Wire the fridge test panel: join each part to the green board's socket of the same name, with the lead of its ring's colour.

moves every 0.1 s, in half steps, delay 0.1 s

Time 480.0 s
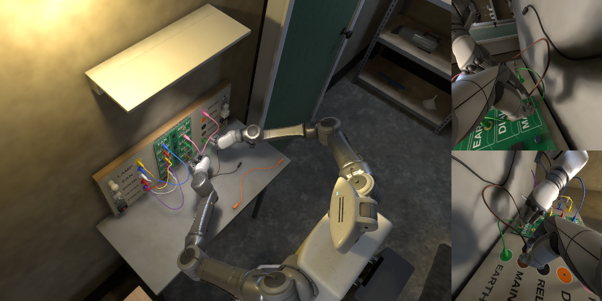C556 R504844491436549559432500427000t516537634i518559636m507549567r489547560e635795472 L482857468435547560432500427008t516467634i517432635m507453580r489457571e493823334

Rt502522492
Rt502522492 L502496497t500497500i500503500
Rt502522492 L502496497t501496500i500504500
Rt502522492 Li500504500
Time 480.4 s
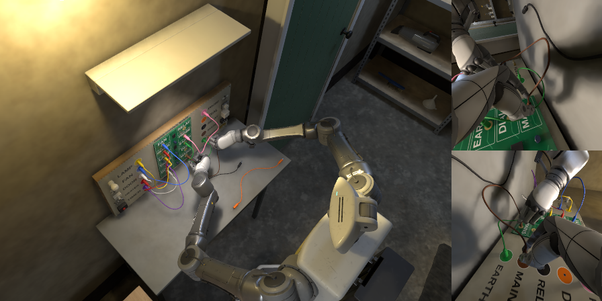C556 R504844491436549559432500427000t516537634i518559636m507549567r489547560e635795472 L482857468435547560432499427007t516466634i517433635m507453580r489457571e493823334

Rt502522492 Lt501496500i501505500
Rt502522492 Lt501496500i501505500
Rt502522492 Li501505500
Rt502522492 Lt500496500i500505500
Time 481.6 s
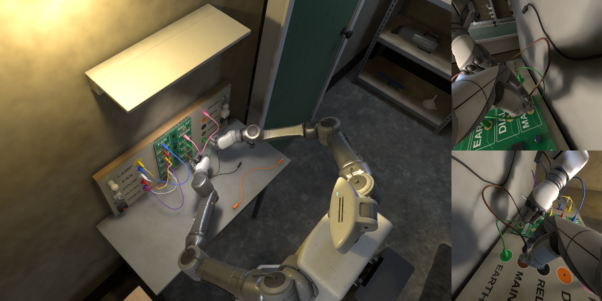C556 R504844490436549559432500427000t516537634i518559636m507549567r489547560e635795472 L482857468435547560432499427000t517459634i518442636m507453576r489456568e493823334

Rt502522492 L485498505t501486496m500500497r500500497
Rt502522492 L480498507t501487496m500500497r500499497
R498500499t502522492 L477498507t501487496m500500497r500499497
Rt502522492 L477500507t501487496m500500497r500499497
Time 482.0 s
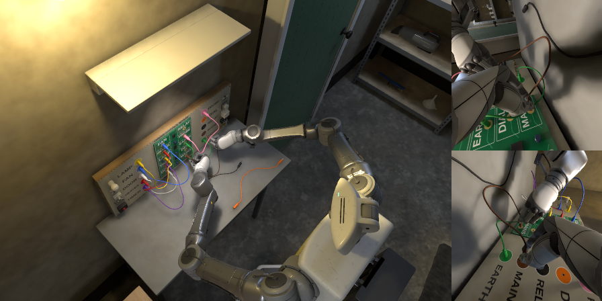C556 R504843490436549559432500427000t516537634i518559636m507549567r489547560e635795472 L481857468435547560432500427000t517459634i518442636m507453572r489456564e493823335

Rt502522492 L479500508t501487496m500500497
Rt502522492 Lt501487496m500499497r500499498
Rt502522492 Lt501487495
Rt502522492 Lt501487495r500499499
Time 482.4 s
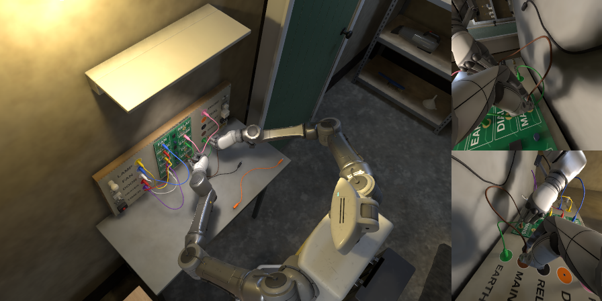C556 R504844490436549559432500427000t516537634i518559636m507549567r489547560e634796472 L480858469435547560432500427000t517459634i518442636m507452569r489455561e493822335

Rt502522492 L493496500t501489496i502511496m500500501r500500501
Rt502522492 L501494494t500497498i501502498m500501505r500501505
Rt502522492 L512492484503500499500t499505500i499492500m500503507r500501506
Rt502522492 L525490473507500497500t499508500i499490500m500501506r500501506
Rt502522492 L535486465511500490500t498509501i498490500r500501506
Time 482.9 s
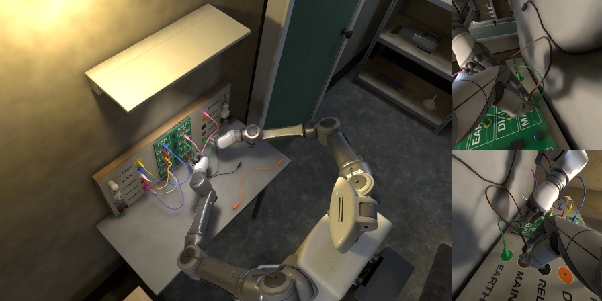C556 R503844491436549559432500427000t516537634i518559636m507549567r489547560e634795472 L481857468435547560432500427000t517460634i518440635m507453573r489455565e493823333

Rt502522492 L535484460515500486500t499505500i499495500m500500502r500501505
Rt502522492 L535484458519500484500t500501500m500500502
Rt502522492 L533482457524500479500m500500502
Rt502522492 L534478455525500478500m500500502
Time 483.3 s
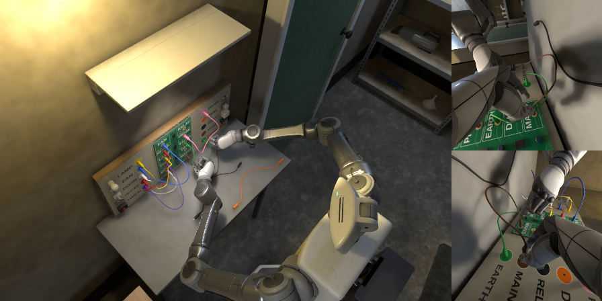C556 R504844491436549559432500427000t516537634i518559636m507549567r489547560e635795472 L488854460440547565433514427009t516468634i516431635m507454577r489457571e497832323

Rt502522492 L533476452525500478500m500500502
Rt502522492 L526474448524500479500m500499502
Rt502522492 L518474443519500484500
Rt502522492 L505472433512500491500
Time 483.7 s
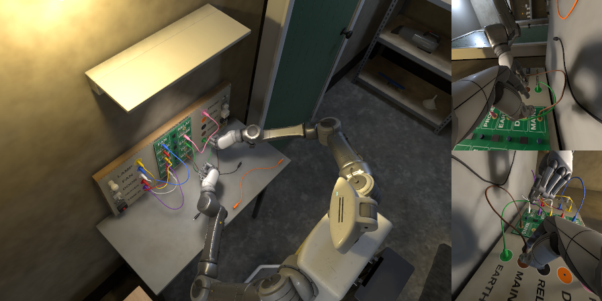C556 R504844491436549559432500427000t516537634i518559636m507549567r489547560e635795472 L495849451448544573437538432009t516467634i516431635m507454579r489456571e507843311

Rt502522492 L494468424507500497500
Rt502522492 L484466418500500500500
Rt502522492 L475464413495500504500
Rt502522492 L471464408494500506500
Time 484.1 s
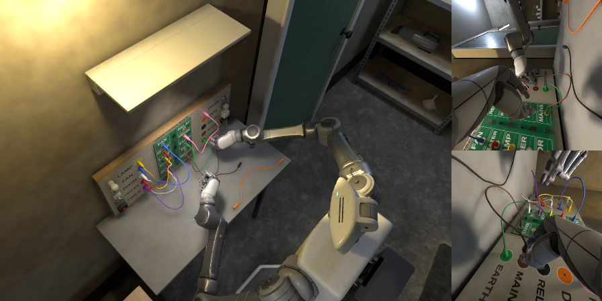C556 R504844491436549559432500427000t516537634i518559636m507549567r489547560e635795472 L495843435449542575439544434009t516467634i516431635m507453580r489456571e505844296

Rt502522492 L471462408493500508500
Rt502522492 L479472434494500506500
Rt502522492 L490488471
Rt502522492
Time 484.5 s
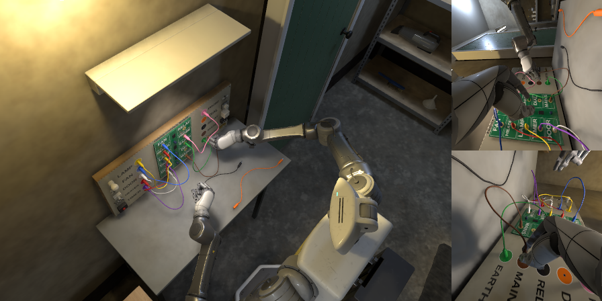C556 R503844490436549559432500427000t516537634i518559636m507549567r489547560e635795472 L489836417448543573437538432009t516467634i516431635m507453580r489456571e495834279

Rt502522492
Rt502522492
Rt502522492 L502498497
Rt502522492
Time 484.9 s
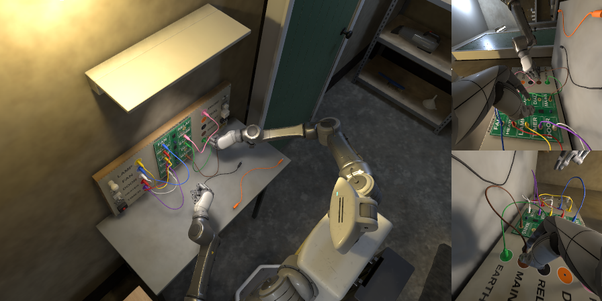C556 R503844491436549559432500427000t516537634i518559636m507549567r489547560e635795472 L489836417447544573437537432009t516467634i516431635m507453580r489456571e494834278

Rt502522492 L502498497
Rt502522492
Rt502522492
Rt502522492
Rt502522492
Rt502522492
R496498500t502522492
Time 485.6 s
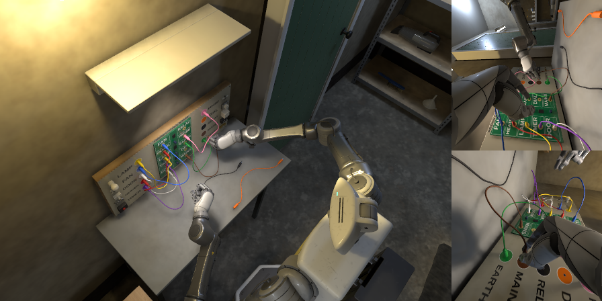C556 R503844490436549559432500427000t516537634i518559636m507549567r489547560e635795472 L489836417447544573437537432009t516467634i516431635m507453580r489456571e494834278

R491500504501500503500t502522492
R490498506t502522492
R492498505t502522492
R494498506t502522492
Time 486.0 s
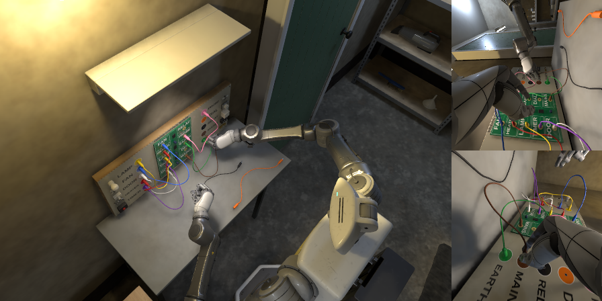C556 R501844492436548559432499427000t516537634i518559636m507549567r489547560e633798471 L489836417447544573437537432009t516467634i516431635m507453580r489456571e494834278

R495498504t502522492
R495496504t502522492
R495496504t502522492
R497498501t502521492
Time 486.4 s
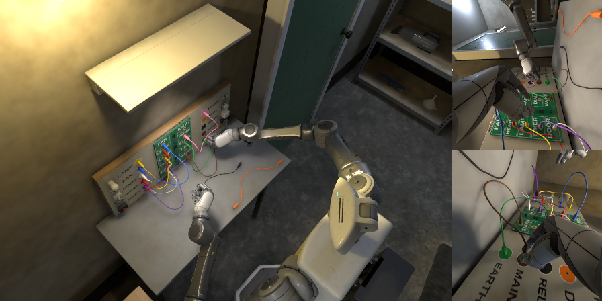C556 R500844493436548559432499427000t516537634i518559636m507549567r489547560e632798471 L489836417447544573437537432009t516467634i516431635m507453580r489456571e494834278

Rt502521492
Rt502521492
Rt502521492
R497498501t502521492
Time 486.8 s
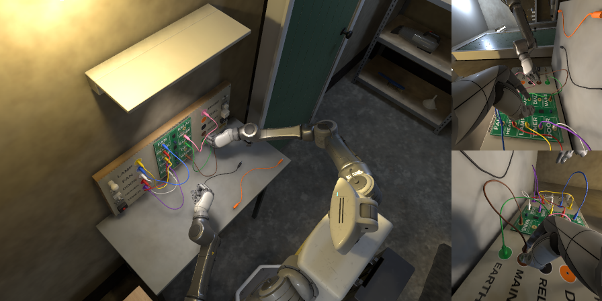C556 R500844493436548560432499427000t516538634i518559636m507549567r489547560e631798471 L489836417447544573437537432009t516467634i516431635m507453580r489456571e494834278

R496498502t502521492
R492496505t502521492
R490496508t502521493
R489498510t502521493
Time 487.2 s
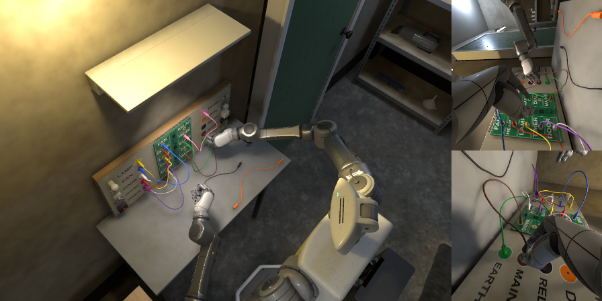C556 R499844494436548559432499427000t516538634i518559636m507549567r489547560e631799471 L489836417447544573437537432009t516467634i516431635m507453580r489456571e494834278

Rt502521493
Rt502520493i503480492
R496496502t501514496i502487495m500499503r500498503
R499496502t500503498i500500498m500499505r500499505
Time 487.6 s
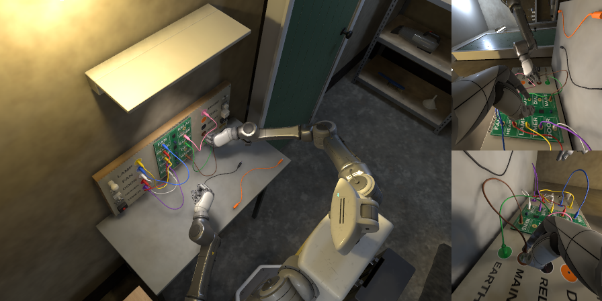C556 R499844494436549559432499427000t516538634i517559636m507549567r489547560e630799470 L489836417447544573437537432009t516467634i516431635m507453580r489456571e494834278

Rt499496500i499508500m500499511r500497508
Rt499495500i499508500m500499506r500499506
Ri499508500m500500503r500499505
Ri500503500m500500502r500499504
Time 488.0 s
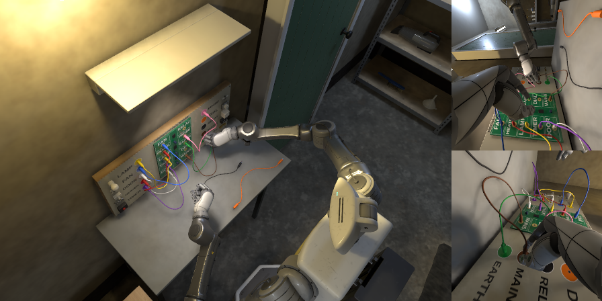C556 R498844495436548559432499427006t516534634i517567635m507547577r489544568e630799471 L489836417447544573437537432009t516467634i516431635m507453580r489456571e494834278

hold
R502498497i500499500
Rm500500502
hold
hold
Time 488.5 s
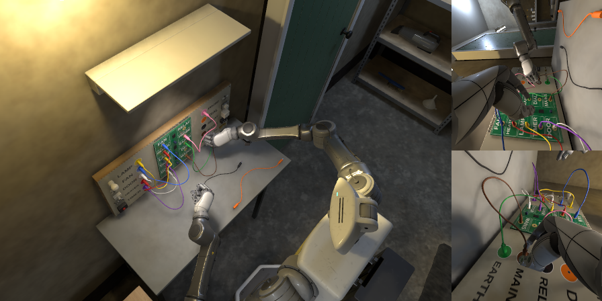C556 R498844495436548559432499427009t516533634i517568635m507547579r489543572e630799471 L489836417447544573437537432009t516467634i516431635m507453580r489456571e494834278

R503498499
hold
hold
R502498497
R508498491
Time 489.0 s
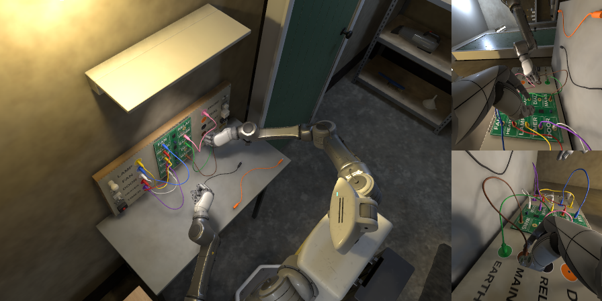C556 R499844495436548559432499427009t516533634i517568635m507547580r489543572e630799471 L489836417447544573437537432009t516467634i516431635m507453580r489456571e494834278

R514496488502500501500
R517496487
R515496486502498501500
R510498492
